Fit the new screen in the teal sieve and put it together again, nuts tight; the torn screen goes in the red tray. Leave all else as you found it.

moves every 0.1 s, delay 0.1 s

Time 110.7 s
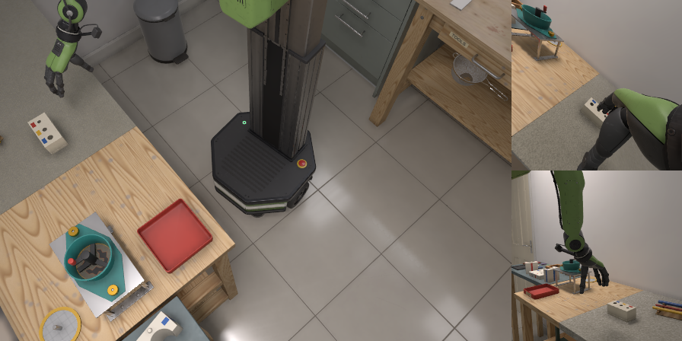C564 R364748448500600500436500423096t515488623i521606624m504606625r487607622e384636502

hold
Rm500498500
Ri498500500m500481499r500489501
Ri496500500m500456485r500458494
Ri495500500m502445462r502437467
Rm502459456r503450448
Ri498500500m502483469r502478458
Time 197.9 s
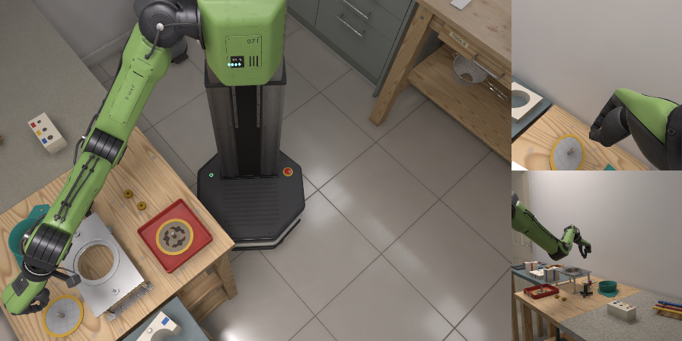C564 R375745285491599493425489435000t516539624i518550625m506544568r490542561e406721376

hold
hold
hold
R498512500501501498500t500504498i501499499
R495526499503503496500t500497499i500505501m500500502r500499502
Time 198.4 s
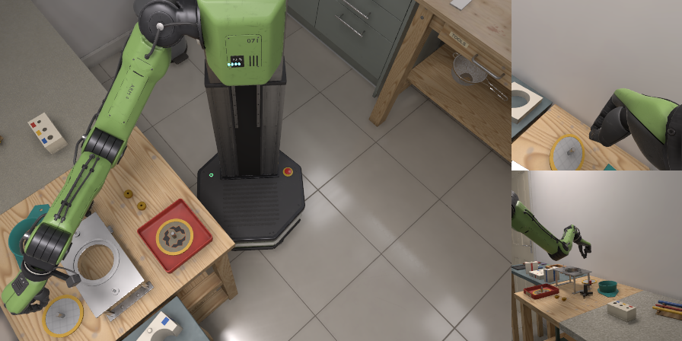C564 R374745285491599493425489435000t515539624i517550625m506544568r490542561e406721376

R493539498504504495500t499488500i498516501m500500504r500499504
R492544498504504494500t499484500i497525502m500500505r500499505
R492546499503502496500i498518499m500500504
R492543500502500498500t500493500
R494536500501498499500
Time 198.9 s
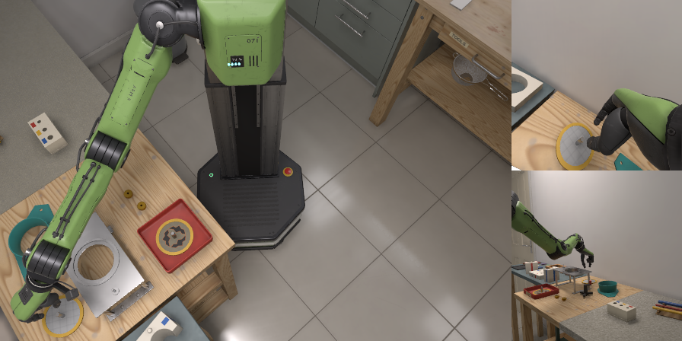C564 R371764285499600499421499439018t515524624i515570627m506544574r490540565e409720372

R495526500500498500500t501500500
R497514500
R499505501t500501500
hold
hold
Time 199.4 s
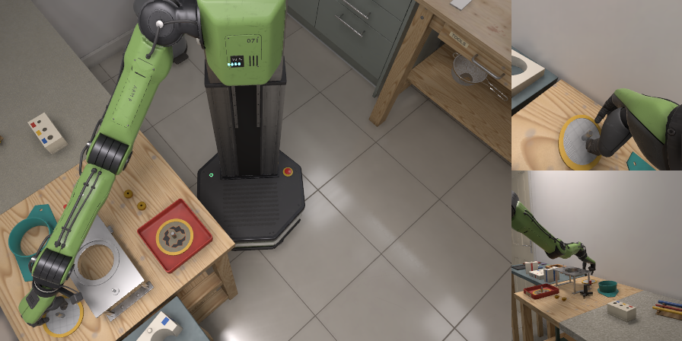C564 R369776285500600500422501437020t515522624i515572625m506544574r490540566e411720371

hold
hold
R500508500500498500500
R500515500
R500516500500498500500
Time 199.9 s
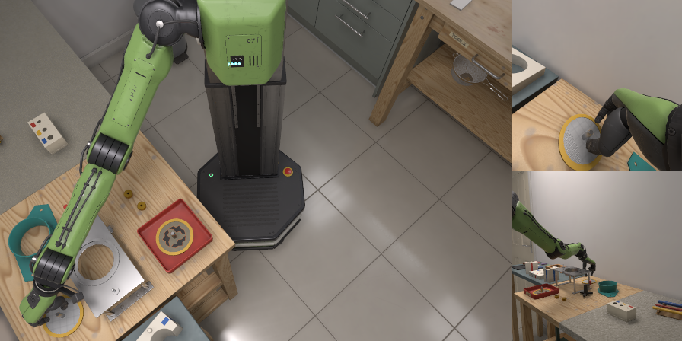C564 R369778285500600500423500436020t515523624i515572625m506544574r490540566e411720371

R500511500500498500500
R500506500
hold
hold
Rt500503500i500497500
Rt500504500
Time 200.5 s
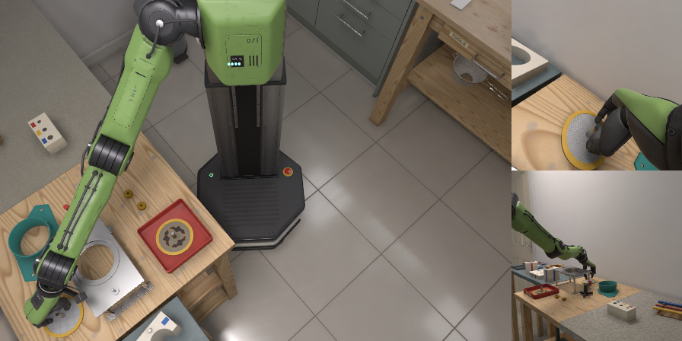C564 R369782285500600500424500435020t515523624i515572625m506544574r490540566e412719370

Rt500504500i500497500
Rt500504500i500497500
Rt500503500i500497500
Rt500503500i500496500
Rt500503500i500496500
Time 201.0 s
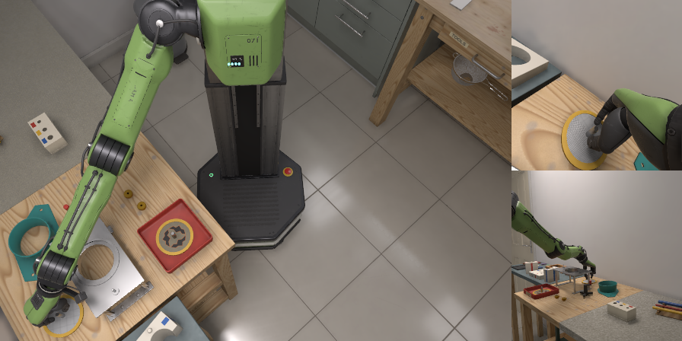C564 R369782285500600500424500435012t515529624i515567625m506544574r490540566e412719370

Rt500503500i500496500
Rt500503500i500496500
Rt500503500i500496500
Rt500503500i500496500
Rt500503500i501496500
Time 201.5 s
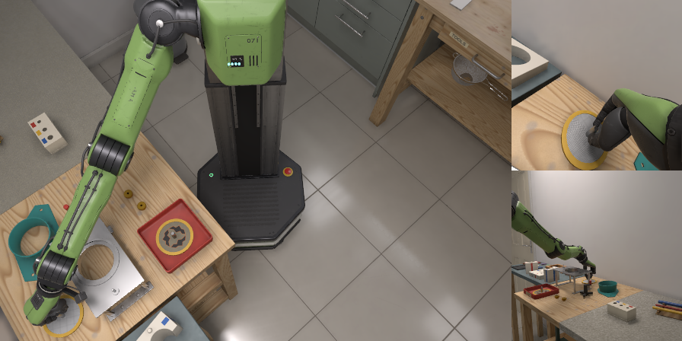C564 R369782285500600500424500435004t515533624i516561626m506544574r490540566e412719370

Rt500504500i501496500
Ri499500500
Rt500503499i500496498
Rt501509497i502489496m500500497r500500498
Rt501515494i503483493r500500497
Rt502516494i503483494m500500497
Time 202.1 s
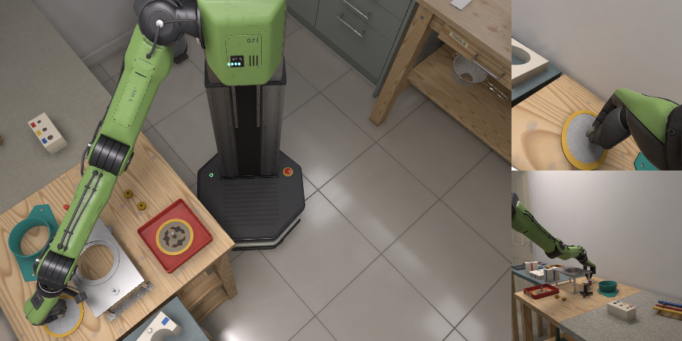C564 R369782285500600500424500435000t515536624i516558625m506544573r490540565e412719370

Rm500500497r500500497
Rm500500497r500500497
Rm500500497
Rm500500497r500501497
hold
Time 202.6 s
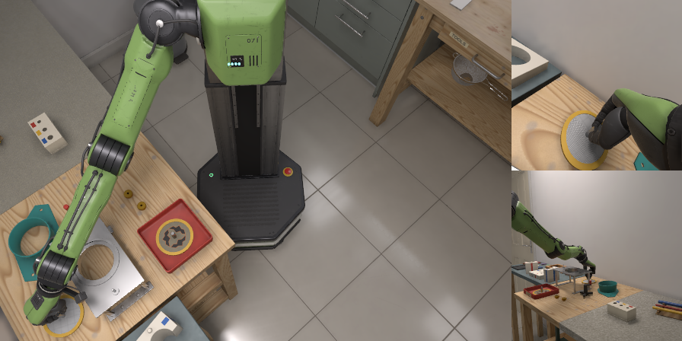C564 R369782285500600500424500435000t516536624i517557625m506544568r490540560e412719370

R501498500m500500497r500501497
R501487500500502500500
R500473500500504500500m500500497r500501498
R500459500500506500500
R500451501500506500500
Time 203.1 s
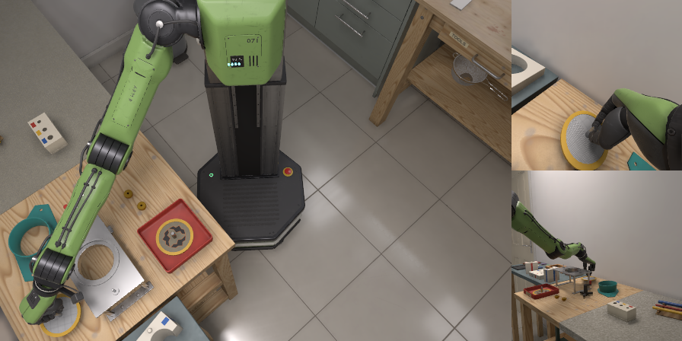C564 R369775285500600500422500438000t516536624i517557625m506544564r490542557e411720371

R503447503500507500500m500501499r500501499
R507448506500507500500
R512451513500507500500
R518456520501507500500
R525465527501506500500
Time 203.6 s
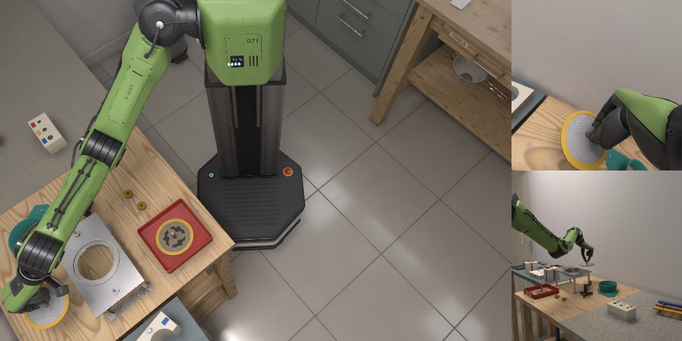C564 R373749289500600499415500448000t516536624i517557625m506545563r490543556e407719373

R530473532501505500500
R533485536501504500500
R535495538501503499500
R535506537501500499500
R532514533501498499500
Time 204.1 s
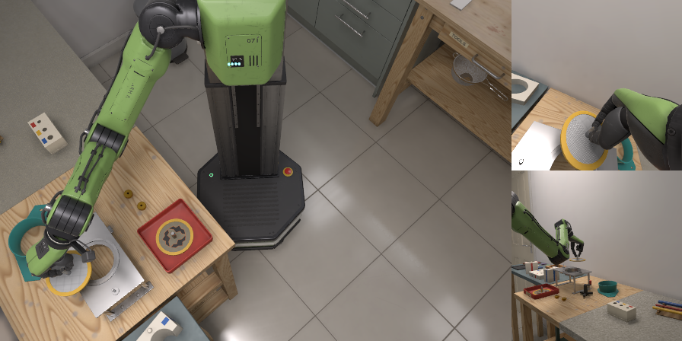C564 R389739307500600499411499454000t516536624i517557625m506545563r490543556e405725382

R521521522501497499500
R511524511501496499500
R504520503
R502513500500498499500
R501508499
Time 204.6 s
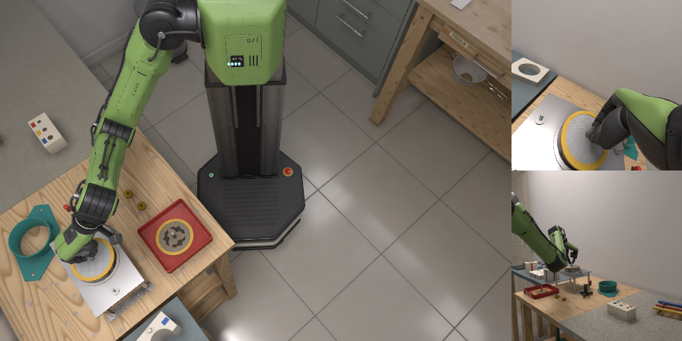C564 R396749315500600500413500450000t516536624i517557625m506545563r490543556e406732393

R501506500500499500500
hold
R500502500
hold
Rt503515495
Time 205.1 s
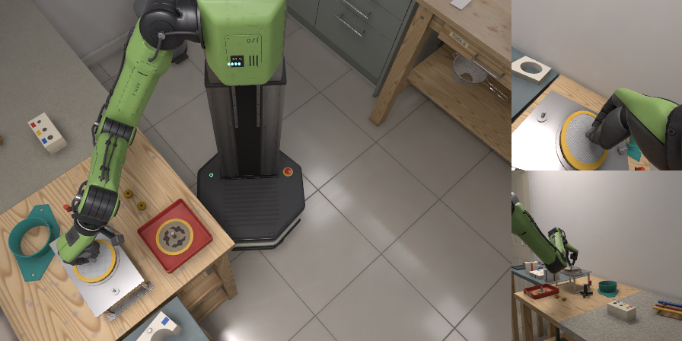C564 R396751315500600500414500449000t516536624i517557625m506545563r490543556e407733395

hold
hold
R501500500499497501500
R501501500498494503500
R500502501498493503500
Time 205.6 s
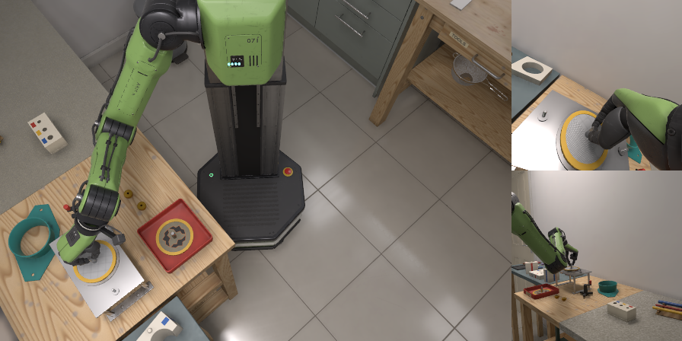C564 R396751315499600499415499447000t516536624i517557625m506545563r490543556e407733395

R500503501
R501504500499498501500
R501505499500499500500
R501504500500499500500
hold
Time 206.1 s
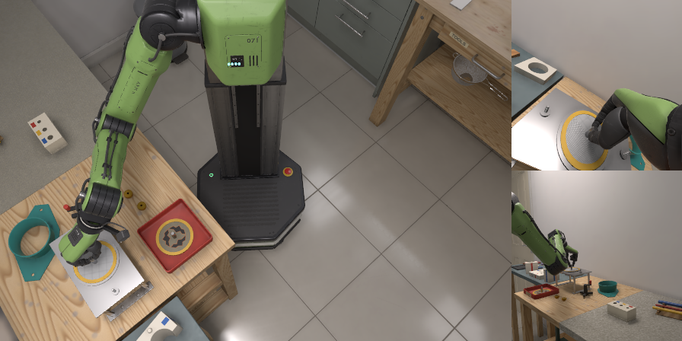C564 R396753315497600498419496442000t516536624i517557625m506545563r490543556e406734398

hold
R500501500
hold
Rt501508497i500492497
Rt501500500i500499500
Rt500498500i500501500
Rt500497500i500503500
Rt500497500i500504500
Rt500493500i500509500m500500502r500499502
Rt499491500i499510500m500501504r500499505
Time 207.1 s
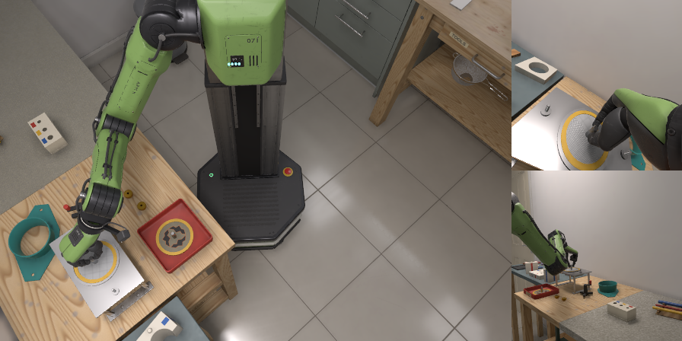C564 R396754315497600498419496442005t516533624i516561626m506545563r490543556e406734399

Rm500500505r500499506
Rm500500506r500499505
Rm500499505r500499505
Rr500498504
Rm500500502r500499503
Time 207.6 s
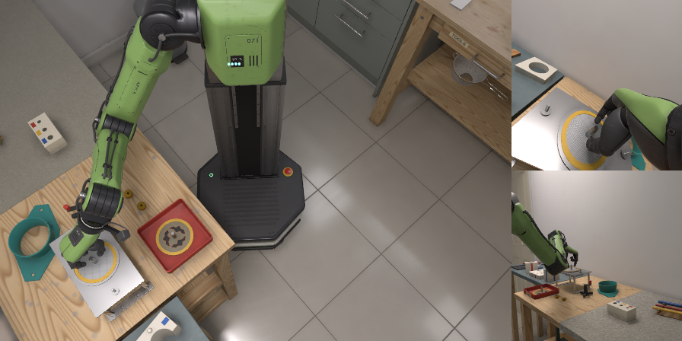C564 R396754315497600497419496442018t515524624i516571626m506545570r490541563e406734399

Rm500500502
hold
hold
R500492500501504499500t500491501i499508500m500499501
R500485500502508498500t500486501i499514500
R500481499502508497500t500487500m500499501
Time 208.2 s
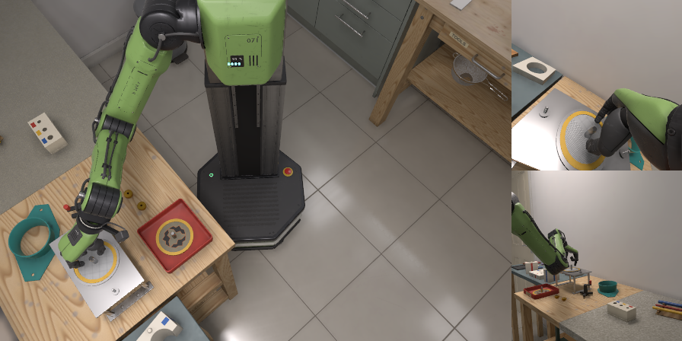C564 R396752315498600498417497445025t515519625i515575626m507544573r490540566e406734398

R500484499501506498500
R500490500
R499496501500501500500
R499499501
hold
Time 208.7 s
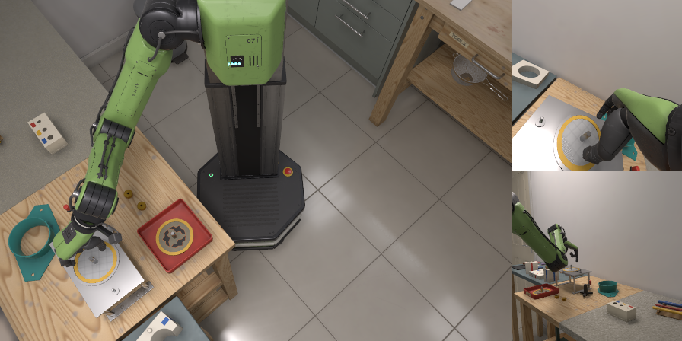C564 R396746315500600500413500451039t515509624i515584626m507543574r490540566e406732393

B499500499
B494500489
B485500472
B477501454
R499498505 B472501444
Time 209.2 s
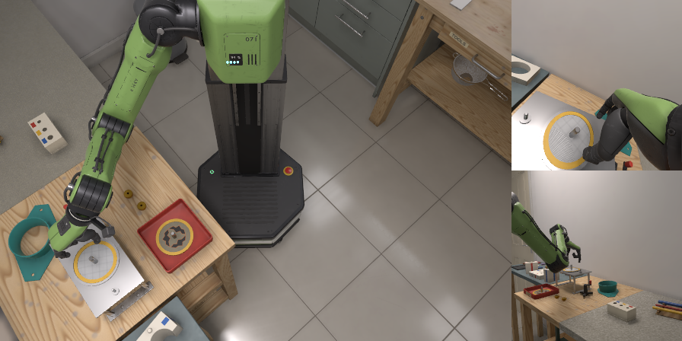C564 R390747323500600500411500455039t515509624i515585626m507543574r490540566e405732398

B472501445
R501500500500500500500 B476501456
B486500473
hold
R501501496
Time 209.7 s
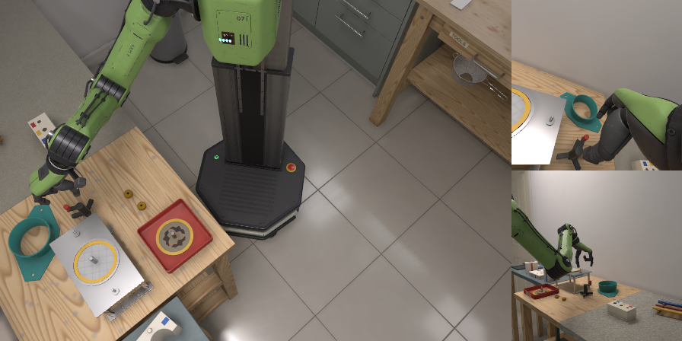C564 R373746353500600499405500469039t515509624i515585626m507543574r490540566e399732426

hold
hold
hold
R500499501
hold
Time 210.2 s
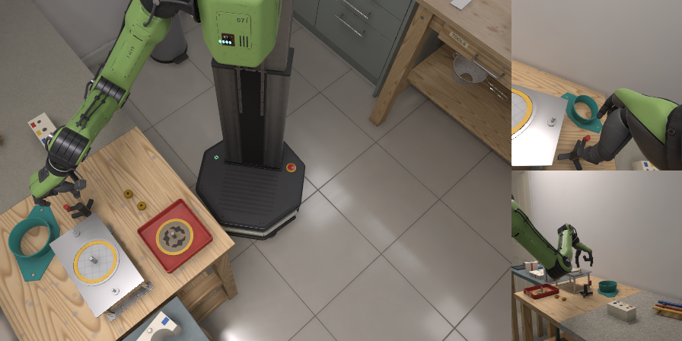C564 R374746352500600500405500469039t515509624i515585626m507543574r490540566e399732425

hold
R490509495500501500500t500491500i500508500
R479517490t500483500i500517500
R469525485500501500500t500480499i501519498
R464529481500501500500
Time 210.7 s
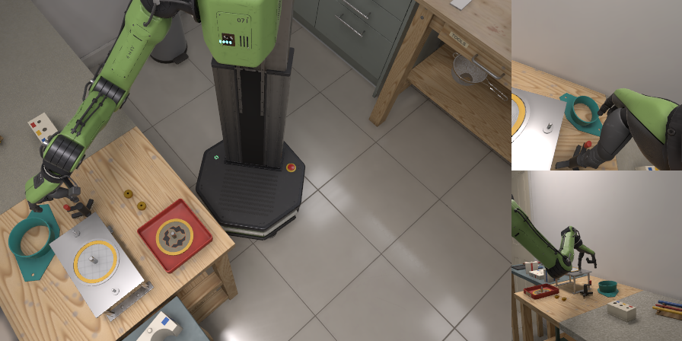C564 R368751348500600500405500470059t515497625i514597626m507543574r490540566e398731425

R461531480500500500500
R461530481499499501500
R462530483499497501500
R464529484499496501500
R470524486499496501500
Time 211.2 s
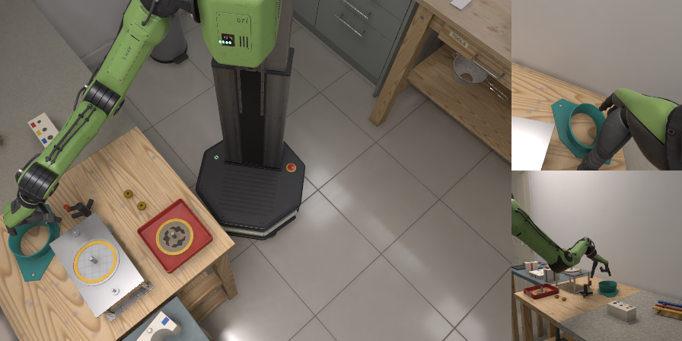C564 R348767339500600501405501468071t515488623i515605624m507543574r490540566e397727417

R477517489499497501500
R487509494
R495502498500499501500
hold
R500499501
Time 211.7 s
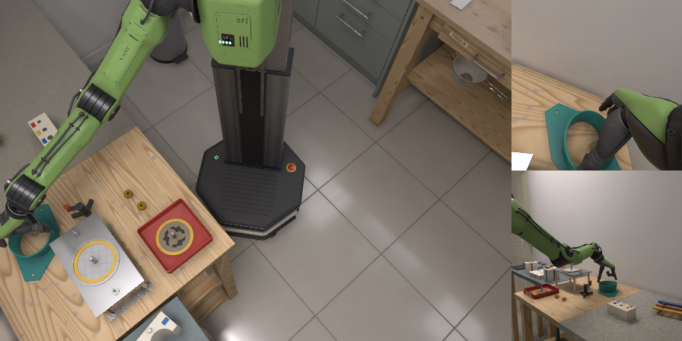C564 R340773334500600500407500464071t515488623i515605624m507543574r490540566e397723410

hold
R500500500500500500500
hold
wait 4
Rt500498499i500504498m499501503r500500501
Rt500490495i502512494m498510521r500501513
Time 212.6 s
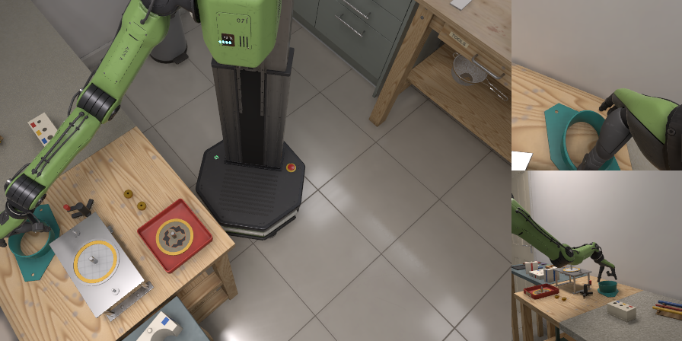C564 R340773335500600500407500464072t515488623i515605624m506543574r490540566e397723410

Rt500482490i504519488m497542539r498521540
Rt498481487i505520486m497573532r496564545
Rt499486489i504513489m498569513r497583524
Rt501493493m502542497r500563501
Rt501497496m502521493
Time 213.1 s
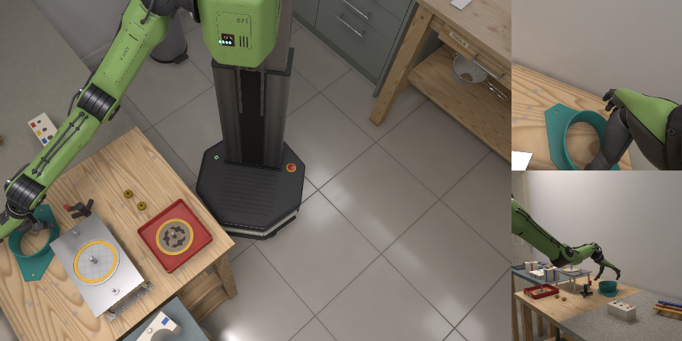C564 R340773335500600500407500464096t514466609i521628608m502617614r486610614e397723410

Rt501499498r501513493
R500501501t500503503i500497503m500500503r500501501
R501508501500499500500t500504504i500496504m500495504r500498503
R502517501500498500500t500504504i500496504m500494504
R502518500500497500500t500505504i500495504m500496503r500497503
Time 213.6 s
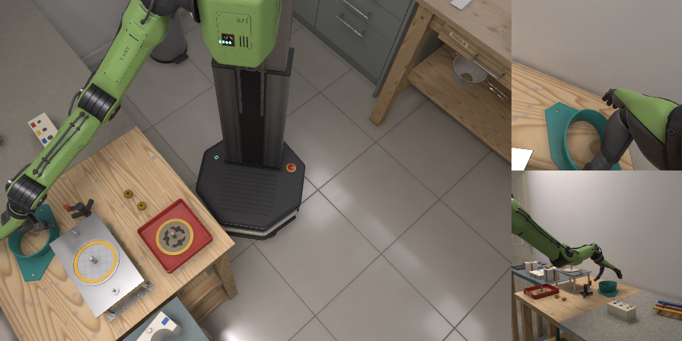C564 R340775335500600500407500463096t515467610i521626610m504625613r487625610e397723410

R501513500i500496503
R501507500t500503502
Rt500500499m500499500
Rt500499500i500499501
Rm500499501r500495504
Rt500504502i500497501m500498501r500494504
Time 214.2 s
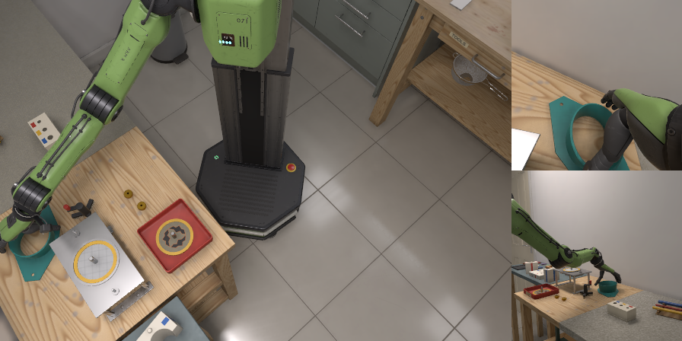C564 R341780335500600500408500461096t515470612i521622614m504622615r487623612e398724410

Rt500504502i500494504m500494504r500493504
Rt500509506i500489508m500488508r500488507
Rt500508505i500490507m500489507r500488506
Rt500507504i500487507m500488506r500488504
Rt500505503i500497501m500488503r500489501
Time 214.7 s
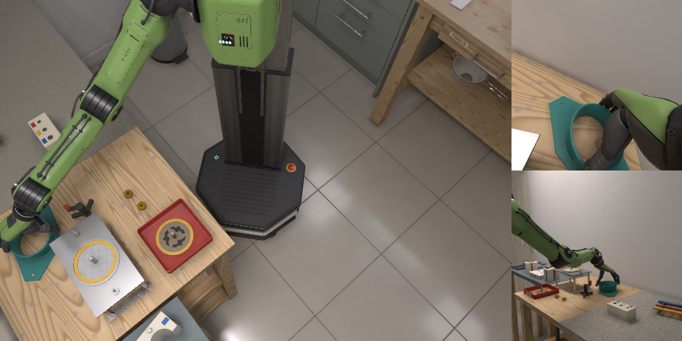C564 R341780335500600500408500461096t515479618i521612621m504611623r488609621e398724410

R500500500500500500500t500498499m500489501r500499500
Rt499502500i500495502m500503500r500501500
R501501500t499509502i500493502m500504499
Rt499516504i500493502m500503499r500498501
Rt500513504m500497500
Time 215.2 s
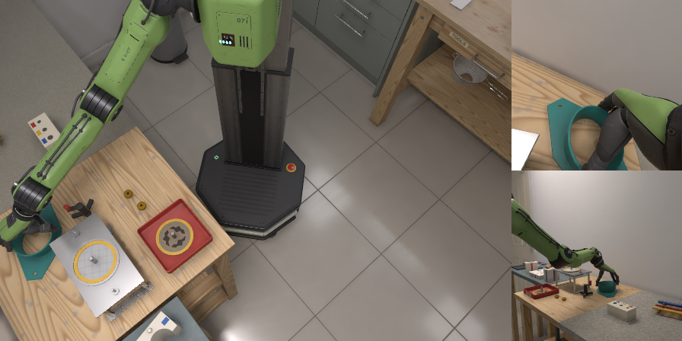C564 R341780335500600500408500461096t515479618i521608623m504606625r487603621e398724411

Ri499489504m500494502
Ri499487504
hold
R500499501
R500488501500502500500
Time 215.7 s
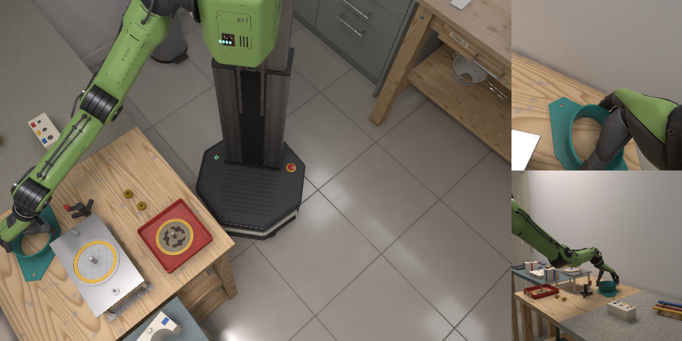C564 R341780335500600500408500461096t515483620i521609623m504607625r487604622e398724410

R499473501500504501500
R499456500499506501500
R500447500500507500500t497509502r501497501
R503443499500506500500
R507444497500504500500
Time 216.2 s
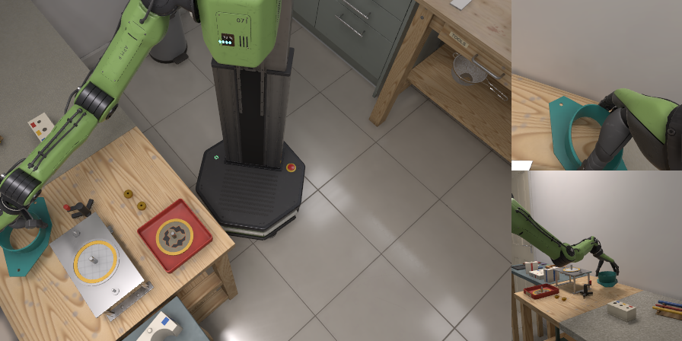C564 R341762335500600500405500469096t516483620i521609623m504606625r487604622e396722411

R518450493500499500500
R531457488500493500500
R540463485500489500500
R544466484501486500500
R546470482501484499500
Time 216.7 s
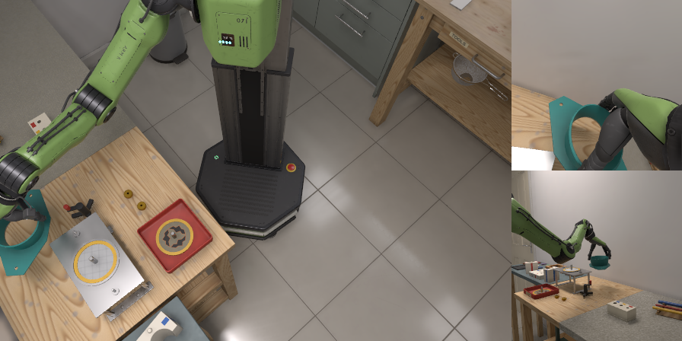C564 R354738330499600499408499461096t516483620i521609623m504606625r487604622e396719406

R547473481500483499500t496509501r501498500
R547480481500482500500
R548488481500481500500
R549495481500481500500t498508502i499487504r501496501
R548499482500481499500
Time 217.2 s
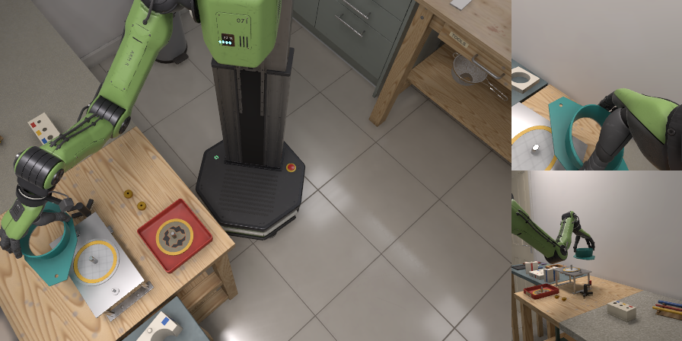C564 R378728321500600500425499434096t514483620i522609623m504607625r487605622e406721398

R545508483500482499500
R541518484500484500500
R528528489500489500500
R513530495500495500500
R503525499
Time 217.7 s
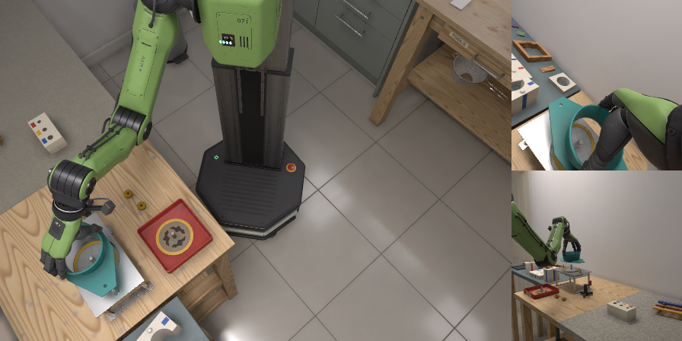C564 R397736313500600500445500416096t514482620i521608623m504606625r487604622e418727395

R501515500
R501509500500500500500
R501506500t500509502m500496500
R500504500
hold
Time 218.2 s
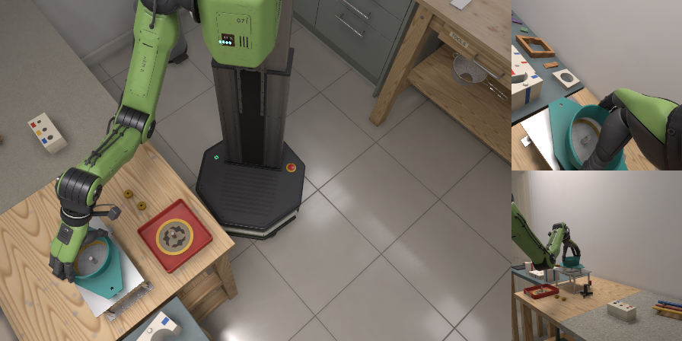C564 R398743313500600500446500416096t515482620i521609623m504606625r487604622e420730398

hold
hold
R501499500
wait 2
Rt497508502i498487504m501495501
hold
R500501500
R500503500
R499505500501500500500
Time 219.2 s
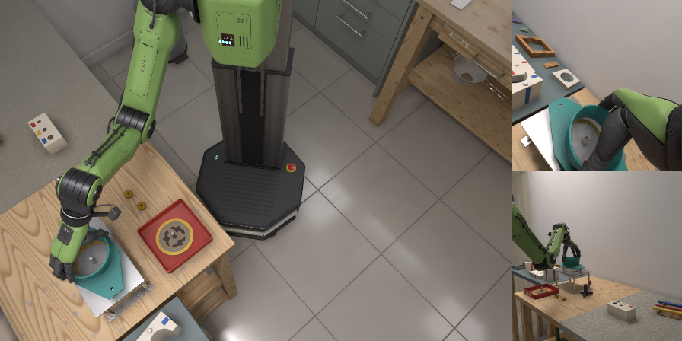C564 R398744313500600500446500416096t515482620i521609623m504606625r487604622e420730398

R500505500
R500504500
R501504500
R500504500
R500505500
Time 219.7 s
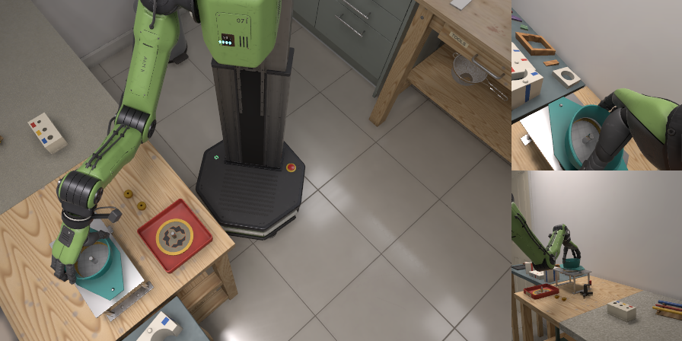C564 R397746313501600501446501416096t515482620i521609623m504606625r487604622e420730399

R500505500
R501504500
R501504500500499500500
R501504500
hold
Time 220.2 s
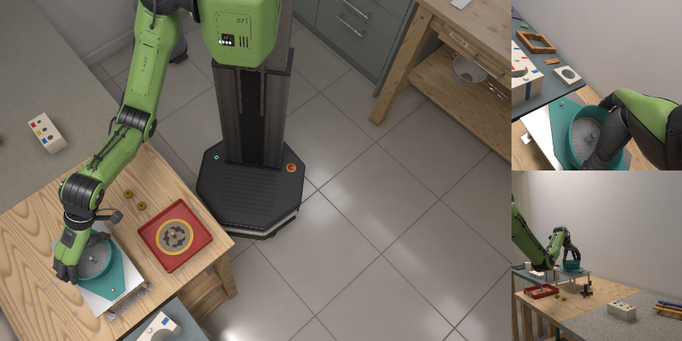C564 R397749313501600501446501416096t515482620i521609623m504606625r487604622e420731400

R500501501
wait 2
R501501500t499507501i499490503m500497500r501498500
Rt500502500i500496501m500499500r500499500
Rt500499500i500501500m500501500r500501500
Rt500498499i500502499m500502499r500502500
Rt499497498i500503498m500503498r500503499
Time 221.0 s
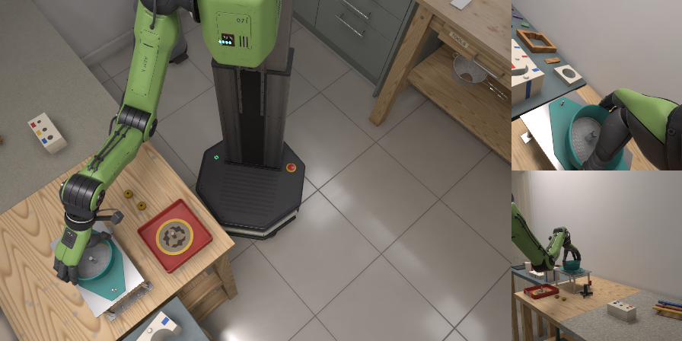C564 R397750313500600501446501416096t516480620i521610622m504607625r487605622e421731400

Rt498496498i500504498m500504498r500504498
Rt500491495i500511492m500513492r500514492
Rt501493496m500512492r500514492
R500499500t499496497i500506495r500511493
hold
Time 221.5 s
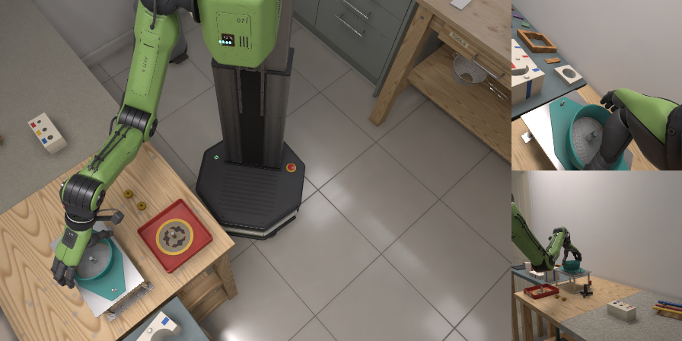C564 R398750313500600501447501415096t515472615i521621615m504620617r487619614e421731400

R500498500t500500499
R500488500499500500500
R500476500499501500500
R500479500
R500491500
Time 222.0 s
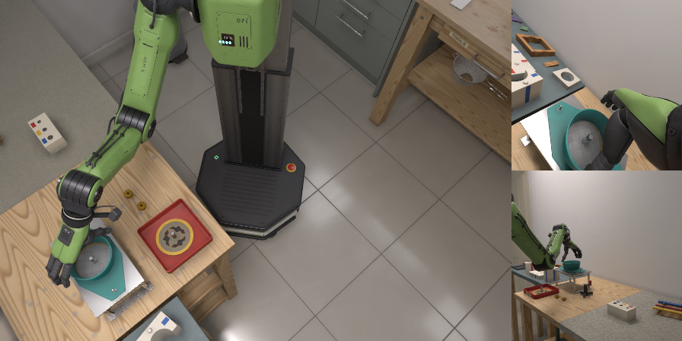C564 R397744313500600500446500416096t515472613i521621614m504622615r487622612e420730399

hold
hold
Rt500501500i499499500
Rt500503503i498496503m500483503r500493503
Rt501508506i496491507m500449497r500462505
Rt500512508i495487508m501433476r502427483
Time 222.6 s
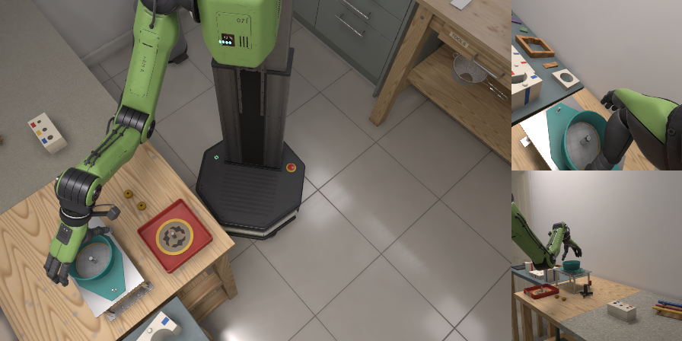C564 R397743313500600500446500416096t515474615i520619616m504611617r487617614e420729398

Rt501513506i496487506m502444458r503431458
Rt501509504m502472465r499461454
Rt500504502r500490474
Rm501498494r501499489
Rr501499495
